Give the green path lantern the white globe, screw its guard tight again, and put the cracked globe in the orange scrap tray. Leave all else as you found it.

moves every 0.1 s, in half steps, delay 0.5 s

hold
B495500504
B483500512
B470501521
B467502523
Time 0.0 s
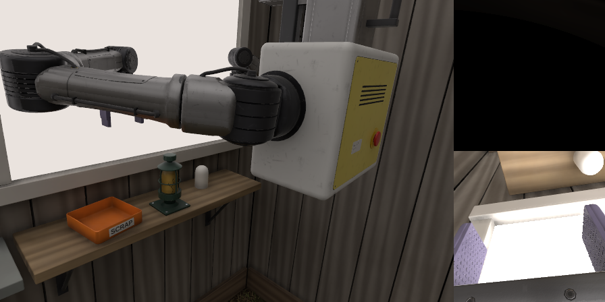C517 R512542528500600500433500426094e582530550 L425550460500600500567500574094e416514379

B476501516
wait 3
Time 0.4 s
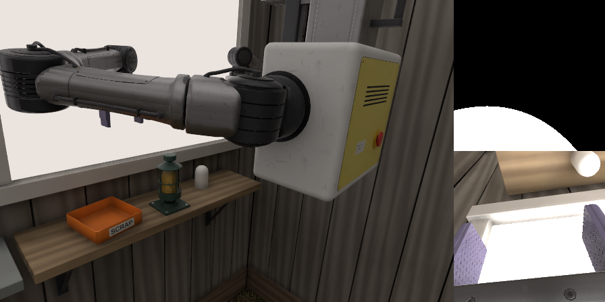C517 R513541521500600500436500423094e582530546 L429550450500600500564500577094e422514371

hold
hold
hold
hold
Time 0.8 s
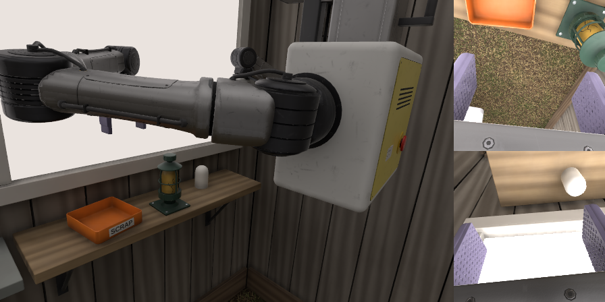C517 R513541517500600500437500422094e583530542 L431549445500600500563500578094e427514363

hold
hold
hold
R487504487500508500472e488492499 L495498487500500500477
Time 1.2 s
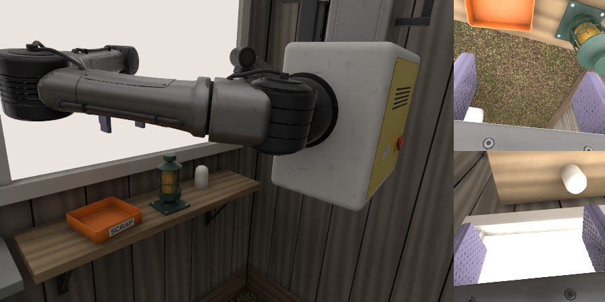C517 R514542517500600500437500422094e583530543 L431550444500600500563500578094e427514363

R471510473500520500500e476478499 L487494469500498500500
R448520451500534500500e457464497 L474488443500496500500
R431528435500546500500e437454491 L465486423500496500500
R421530426500552500500e420452485 L460488412500496500500
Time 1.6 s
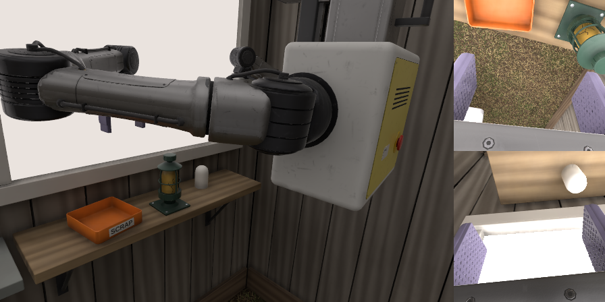C517 R514542517500600500437500422094e583530543 L431550444500600500563500578094e427514363

R419530422500554500500e413470477 L460492412500496500500
R419530424500556502500e404494468 L467496423500496500500
R417532423498556502500e403506462 L475498438498496500500
R417532423498554500500 L482498460
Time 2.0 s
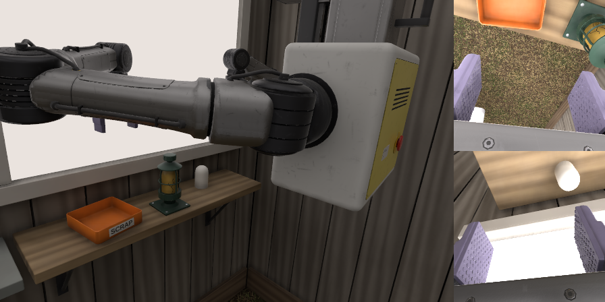C517 R504545508500600500421500438071e574524542 L426548434500600500561500579076e427514353

R417530425500554500500 L487498475500498500500
R419532424500554502500
R419532422500554502500
R419532422500554500500
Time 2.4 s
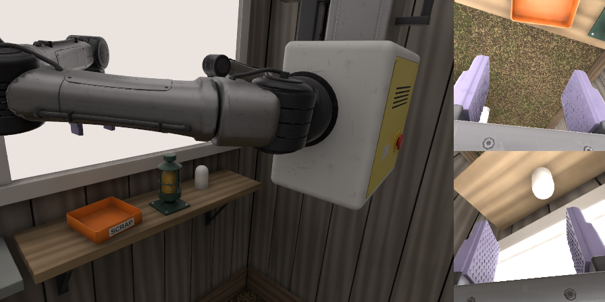C517 R485553490500600500402500478066e555520535 L419547417500600500559500581071e429514338

R421530426500554500500
R433526437500546502500
R446522450500536502500
R462514464500526502500
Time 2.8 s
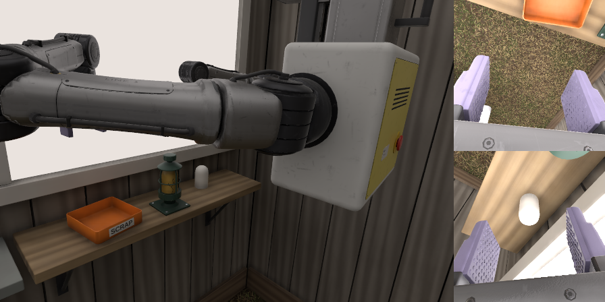C517 R471558476500600500401500512066e536523524 L418546414500600500558500581071e430514335

R473510477500518502500e479498474 L500500500
R487504489
R496502496
hold
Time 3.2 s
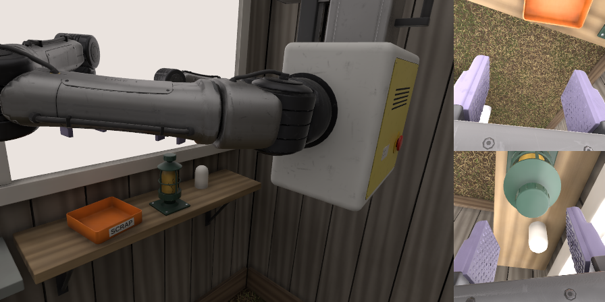C517 R456564462501600500411501546066e523526510 L418546414500600500558500581071e430514335

hold
R505508508498500500492
R514520517
R523534526
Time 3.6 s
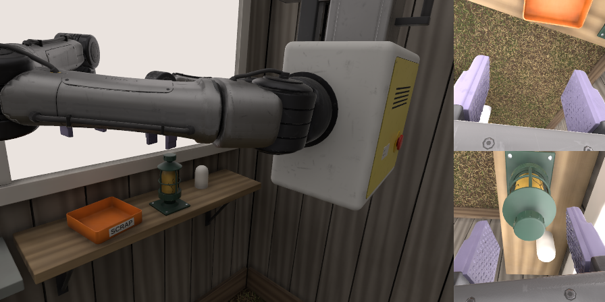C517 R453565460500600500414500551066e520526507 L418546414500600500558500581071e430514335

R527542529
R521546524
R511544513
R504534504
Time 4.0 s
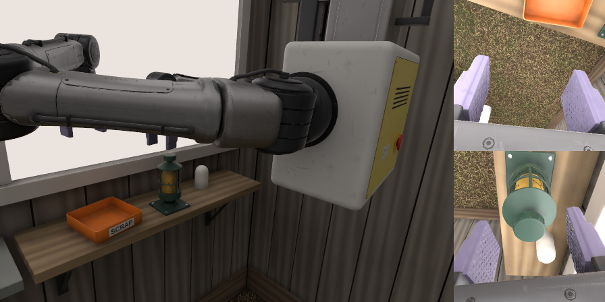C517 R455568462500600500414500551066e521527508 L418546414500600500558500581071e430514335

R500522502
R500512502
hold
R500500500
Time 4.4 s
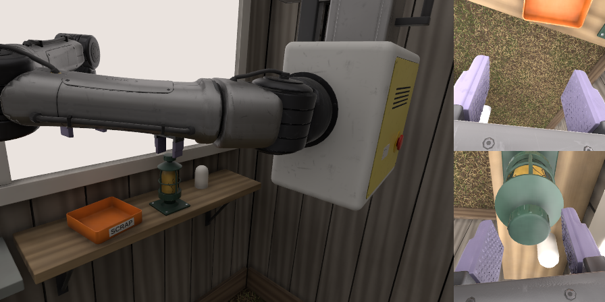C517 R459577466500600499414500551058e526533513 L418546414500600500558500581071e430514335

hold
hold
hold
R500498498500500500491
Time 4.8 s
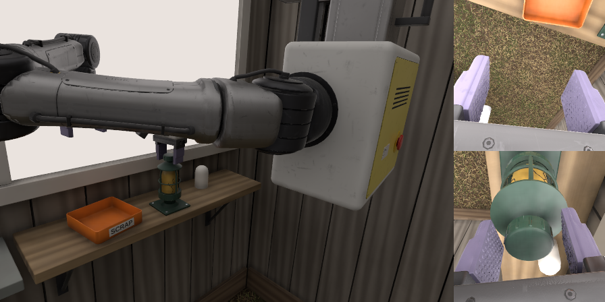C517 R459579466500600500414500551058e526535513 L418546414500600500558500581071e430514335

R498498498500500500460
R498498500500500500460
R500498500500500500460
R500500500500500500460
R500500500500500500460
hold
R500500500500494500500
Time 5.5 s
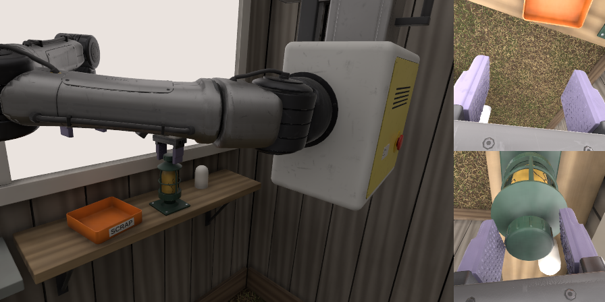C517 R458579466500600500414500551045e526534513 L418546414500600500558500581071e430514335

R500500500500464500500
R500500500500426500500e498490500
R500500500500398500500
R500500500502386500500
R500500500502384500500e500488502
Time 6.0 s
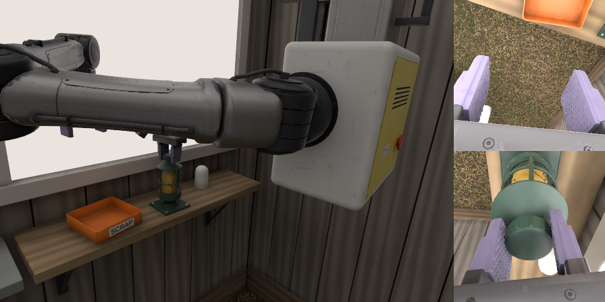C517 R459578466500600500413500550039e526534513 L418546414500600500558500581071e430514335

R500500500500384500500
R500500500500382500500
R498500500500382500500e500486502
R498500500500384500500
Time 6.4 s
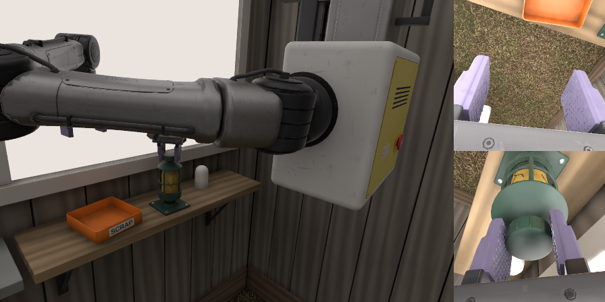C517 R459578466500600500401500489039e525533513 L418546414500600500558500581071e430514335

R498500500500384500500
R498498500500382500500
R498498500500382500500
R498498500500384500500e500492500
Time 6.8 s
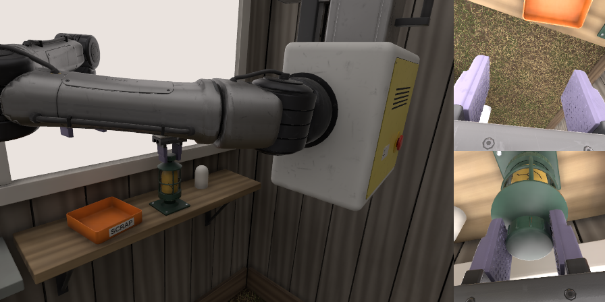C517 R459578466500600500441500419039e525530513 L418546414500600500558500581071e430514335

R498498500500384500500
R498498500500384500500
R498498500500382500500e500488502
R498498500500382500500
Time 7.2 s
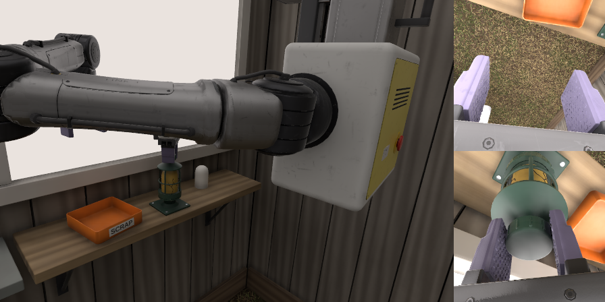C517 R459578466500600500531500405039e525529513 L418546414500600500558500581071e430514335

R498498498500382500500
R500498498500384500500
R500498498500384500500e500494500
R500498498500384500500
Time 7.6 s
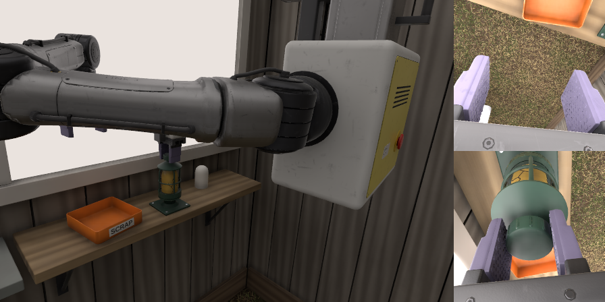C517 R459578466500600500586500449039e525528513 L418547414500600500558500581071e430514335

R500498500500384500500
R500498500500392500500e500496500
R500498500500406500510
R500498500500442500500
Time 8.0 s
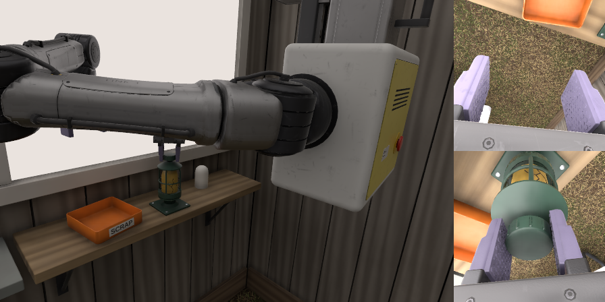C517 R459578466500600500596500530039e525527513 L418546415500600500558500581071e430514335

hold
R500500500
R500502500500506500500
R500502500500538500500
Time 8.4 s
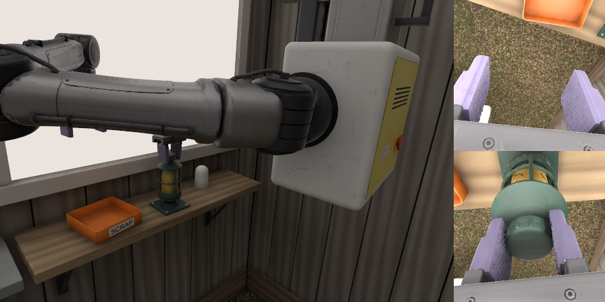C517 R458578466500600500543500590039e525526513 L418546414500600500558500581071e430514335

R500500500500572500500e502498502
R500500500500598500500
R500498500500610500500
R500500500500616500500e502502502
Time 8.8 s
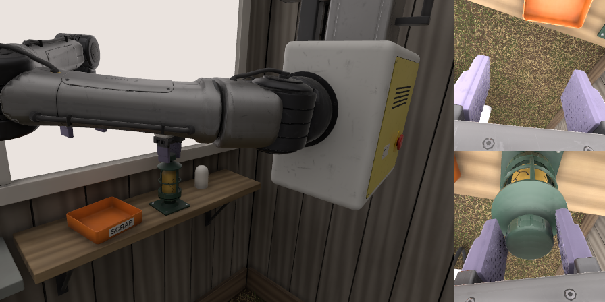C517 R458578466500600500543500590049e525526513 L418546414500600500558500581071e430514335

R500500500500618500500
R500500500500618500500
R500500500500616500500e500500500
R500500500500616500500
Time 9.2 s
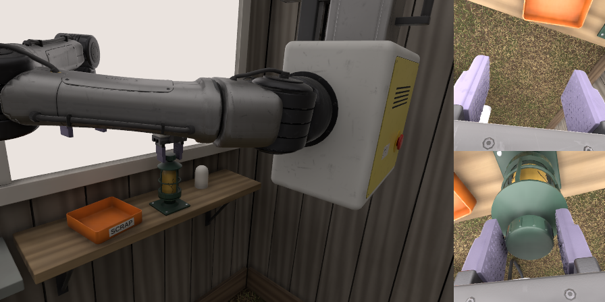C517 R458578466500600500587500550049e525527513 L418546414500600500558500581071e430514335

R500500500500616500500
R500500500498616500500
R500500500500616500500
R500500500500618500500e500500500
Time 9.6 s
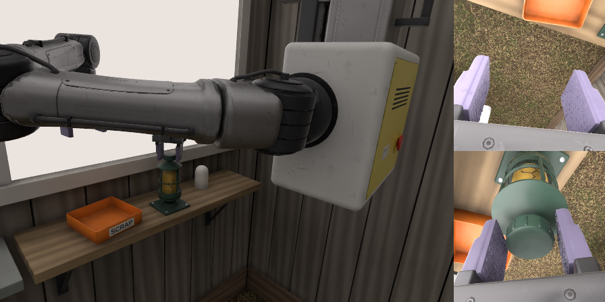C517 R458578466500600500595500469049e525527513 L418546414500600500558500581071e430514335

R500500500500618500500
R500500500500616500500
R500500500500616500500
R500502500500616500500e502508500
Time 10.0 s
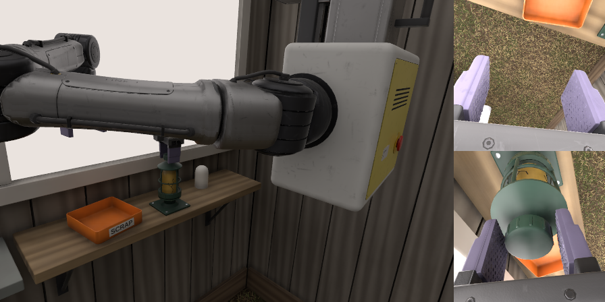C517 R458578466500600500531500405049e525529513 L418546414500600500558500581071e430514335

R500500500498616500500
R500498500500618500500
R500500500500618500500e500504500
R500500500500616500500
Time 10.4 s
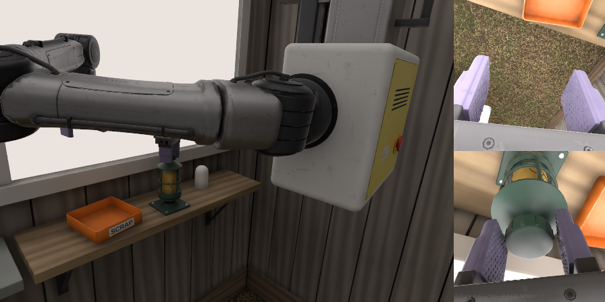C517 R458578466500600500451500413049e525530513 L418546414500600500558500581071e430515335

R500500500500614500500
R500500500500608500500
R500502500500594500500
R500500500500558500500e500498500
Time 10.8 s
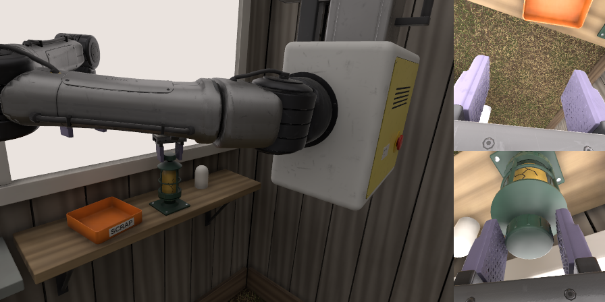C517 R458578466500600500405500469049e525531513 L418547414500600500558500581071e430514335

hold
hold
R500502500500500500460
R500500500500500500460
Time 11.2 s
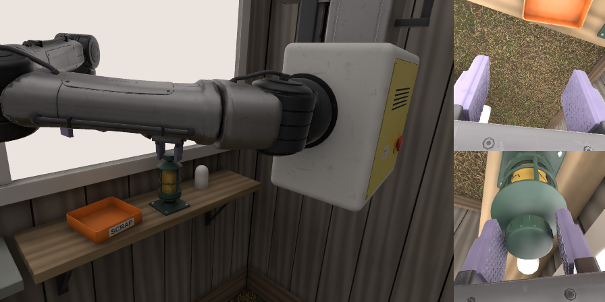C517 R458578466500600500409500542049e525534513 L418546414500600500558500581071e430515335

R500500500500500500460
R500500500500498500460
R500500500500500500490
R500500500500500500490
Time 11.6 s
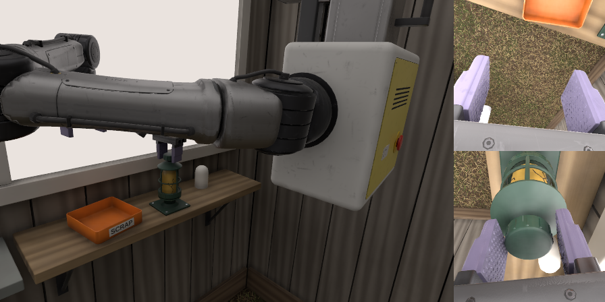C517 R458578466500600500414500551048e525533513 L418546414500600500558500581071e430514335

R500500500500494500490
R500500500500462500500
R500500500500428500500
R500500500500402500500
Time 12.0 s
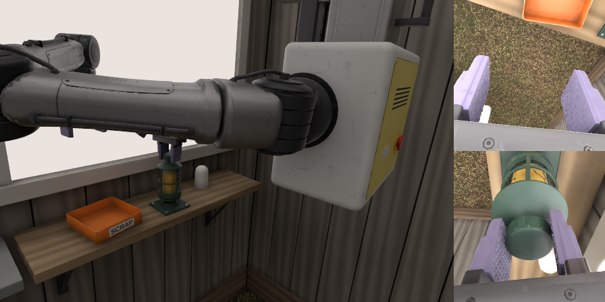C517 R459578466500600500414500551039e525533513 L418546414500600500558500581071e430514335

R500498500500390500500
R500498500500384500500e500486502
R500498500500382500500
R498498500500382500500
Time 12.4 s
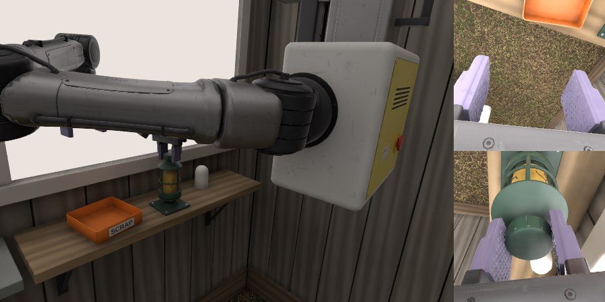C517 R459578466500600500402500519038e525532513 L418546414500600500558500581071e430514335

R498498500500384500500
R498498500500384500500e500486502
R498498500500384500500
R498498500500382500500
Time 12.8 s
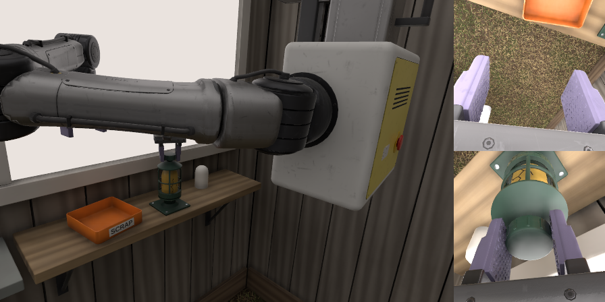C517 R459578466500600500419500441038e525531513 L418546414500600500558500581071e430514335

R498498500500382500500
R498498500500382500500
R498498500500384500500e500492500
R498498500500384500500
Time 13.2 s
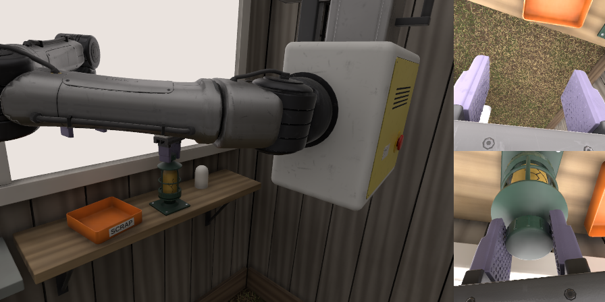C517 R459578466500600500489500401038e525529513 L418547414500600500558500581071e430514335

R498498500500384500500
R498498500500382500500e498490500
R500498500500382500500
R500498500500384500500
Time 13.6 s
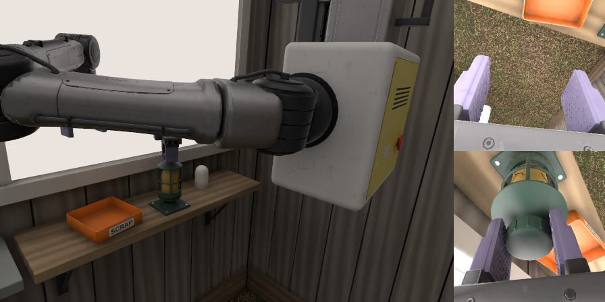C517 R459578466500600500559500419038e525528513 L418546414500600500558500581071e430514335

R500498498500384500500
R500498500500382500500e500494500
R500498500500384500500
R500498500500392500500
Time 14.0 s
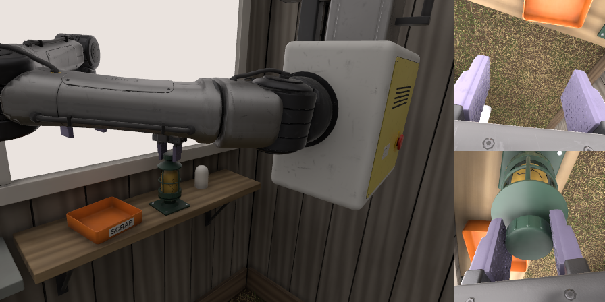C517 R459578466500600500599500489038e525527513 L418547414500600500558500581071e430515335

R500498500500408500500
R500498500500442500500e500494500
hold
hold
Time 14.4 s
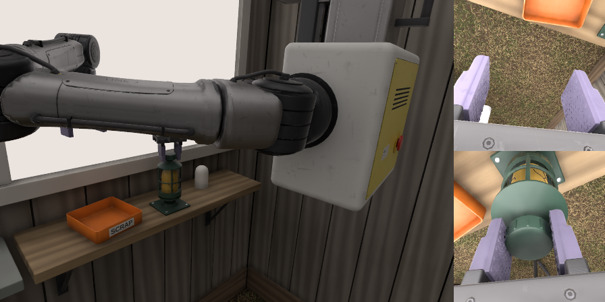C517 R459578466500600500575500566038e525526513 L418546414500600500558500581071e430514335

hold
hold
hold
hold
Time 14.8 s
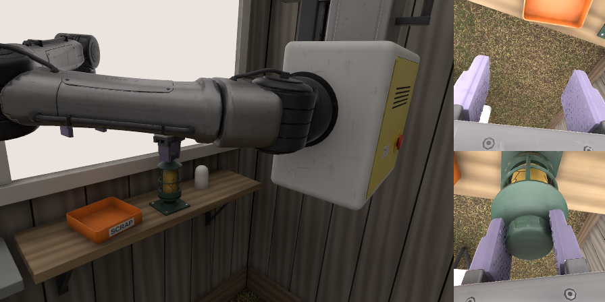C517 R459577466500600500540500592038e525525513 L418546414500600500558500581071e430514335

hold
hold
R500496500500500500510
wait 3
R500502500
hold
R500502500500520500500
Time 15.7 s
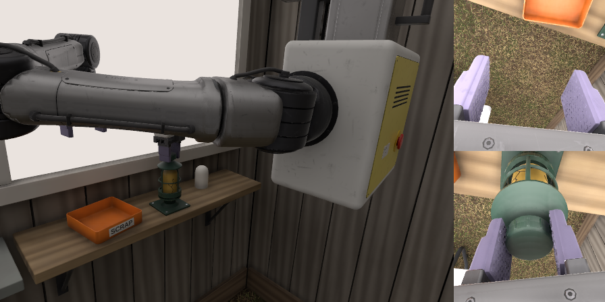C517 R458577466500600500540500592048e525525513 L418546414500600500558500581071e430514335

R500500500500556500500
R500500500500588500500
R500500500500606500500e502498502
R500500500500612500500
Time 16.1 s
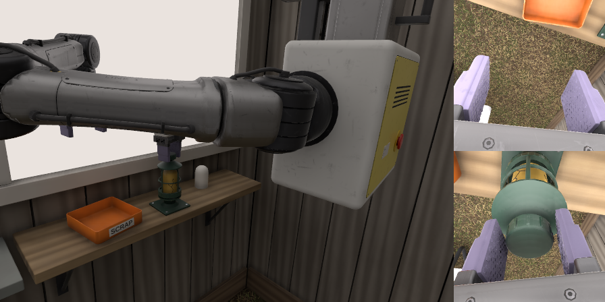C517 R458577466500600500540500592048e525525513 L418546414500600500558500581071e430514335

R500500500500616500500
R500500500500618500500e502504502
R500500500500618500500
R500498500500616500500
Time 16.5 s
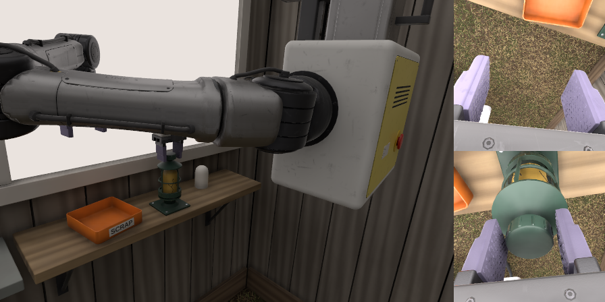C517 R458577466500600500582500558048e525526513 L418546414500600500558500581071e430514335

R500500500500616500500e500500500
R500500500500616500500
R500500500500616500500
R500500500498618500500
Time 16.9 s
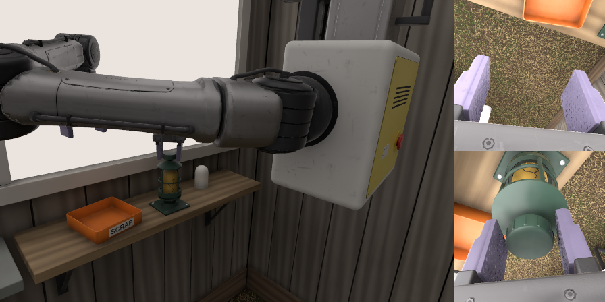C517 R458577466499600500595501469048e525527513 L418546414500600500558500581071e430514335

R500500500498618500500e500502500
R500500500500616500500
R500500500500616500500
R500500500500616500500
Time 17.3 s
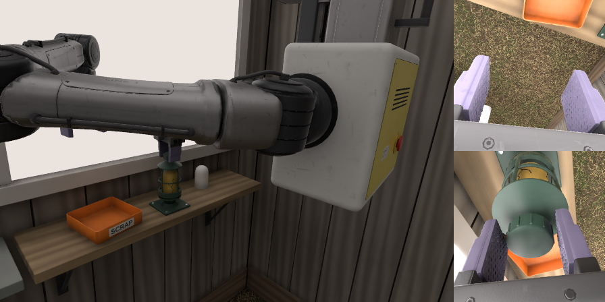C517 R459577466500600500541501409048e525527513 L418546414500600500558500581071e430514335

R500500500500618500500
R500500500500618500500e500502500
R500500500498616500500
R500500500498616500500
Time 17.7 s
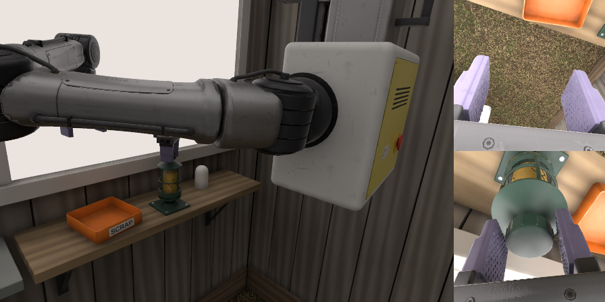C517 R458577466500600500470500405048e525529513 L418546415500600500558500581071e430514335

R500500500500618500500
R500500500500612500500e500508498
R500500500500602500500
R500500500500576500500
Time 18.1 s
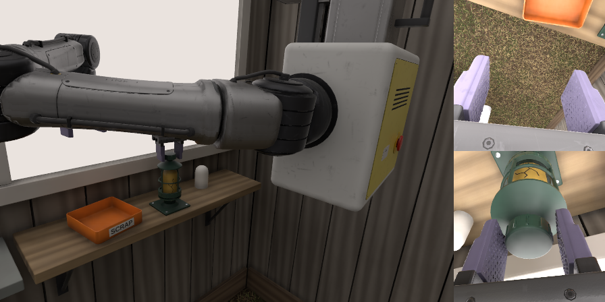C517 R458577466500600500405500468048e525530513 L418546414500600500558500581071e430515335

R500502500500538500500
R500500500
hold
R500500500500500500460
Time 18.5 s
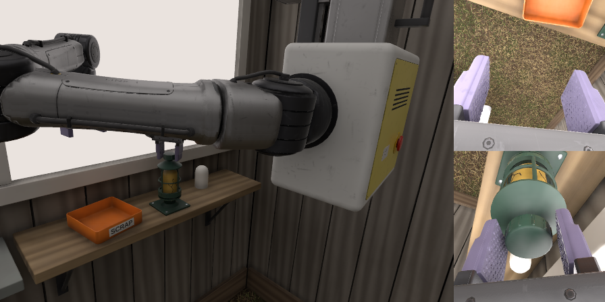C517 R458577466500600500407500536048e526532513 L418546414500600500558500581071e430514335

R500500500500500500460
R500500500500500500460
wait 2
R500500500500500500460
hold
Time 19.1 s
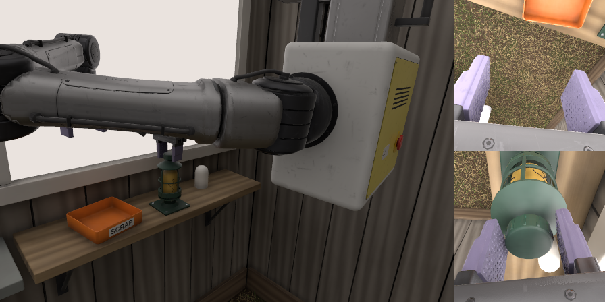C517 R458577466500600500414500551048e526533513 L418546414500600500558500581071e430514335

hold
R500500500500480500500
R500500500500444500500e498488500
R500500500500412500500
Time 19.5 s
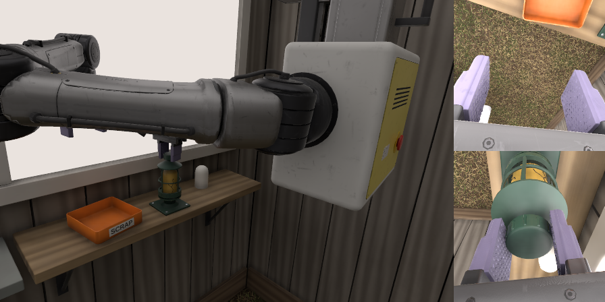C517 R459577466500600500414500551039e526533513 L418546414500600500558500581071e430514335

R500500500500394500500
R500500500500386500500
R500498500500384500500e498488500
R500498500500384500500
R500498500500384500500
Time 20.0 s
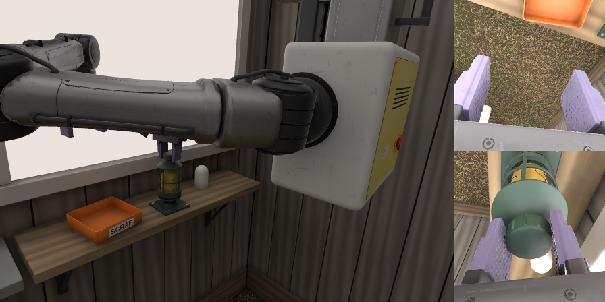C517 R459577466500600500404500528039e525531513 L418546414500600500558500581071e430514335

R498498500500382500500
R498498500500382500500e498486500
R498498500500382502500
R498498500500384502500
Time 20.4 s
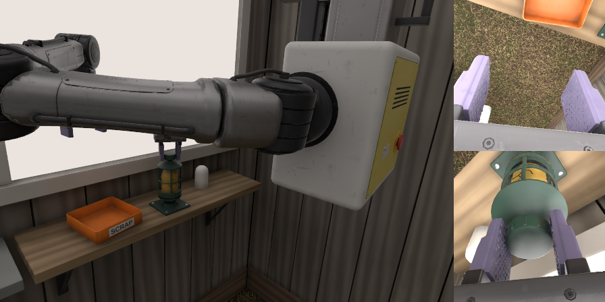C517 R459577466500600500419500441039e525530513 L418547414500600500558500581071e430514335

R498498500500384500500
R498498500500384500500e500492500
R498498500500382500500
R498498500500382502500
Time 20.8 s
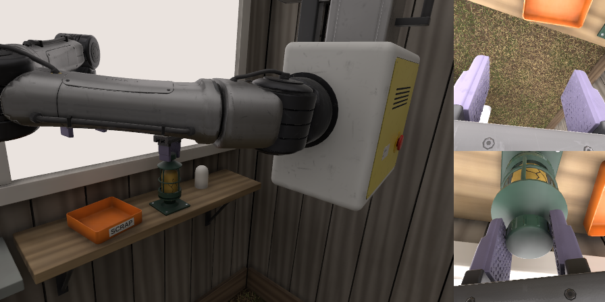C517 R459577466500600500490500401039e525528513 L418547414500600500558500581071e430515335

R500498500500384502500
R498498500500384500500e500494500
R498498500500382500500
R500498500500382500500
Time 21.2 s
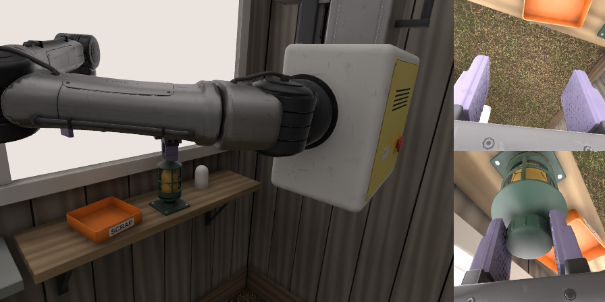C517 R459577466500600500567500425039e525527513 L418546414500600500558500581071e430514335

R500498500500382502500e500490502
R500498500500384502500
R500498500500388502500
R500498500500398500500
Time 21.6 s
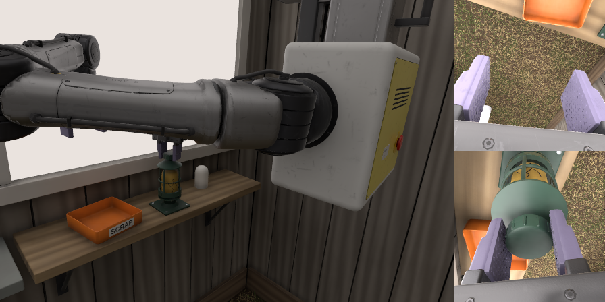C517 R459577466500600500600500499039e525526513 L418546414500600500558500581071e430514335

R500498500500424500510
R500498500500462500500
hold
hold
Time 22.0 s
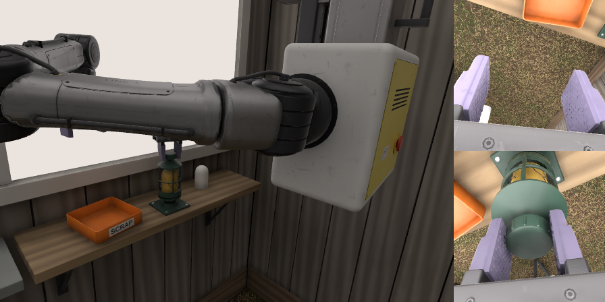C517 R459577466500600500575500566039e525525513 L418546414500600500558500581071e430515335

R500500500500500500500
hold
R500502500500520500500
R500502500500556500500e500496500
